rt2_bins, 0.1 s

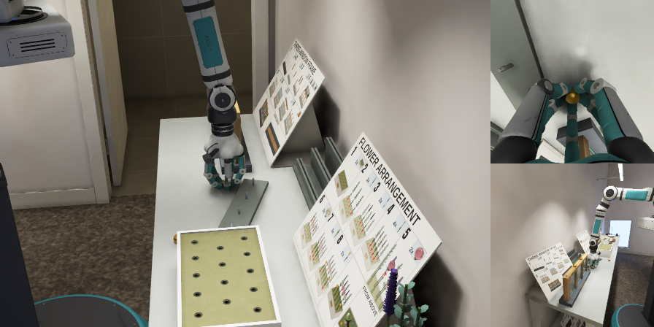R 497 -162 17, 0 0 -100, 22 97 0, 19, tips 0 -17 146, 17 -6 146, 11 15 146, -11 15 146, -16 -5 146. Base. Camera -77 -1439 784, 40 80 -45, 89 -45 -2

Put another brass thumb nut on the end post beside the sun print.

0 128 128 141 128 128 137 247 128 128 128 128 128 128 128 128 128 128 128 128 128 128 128 128 128 128
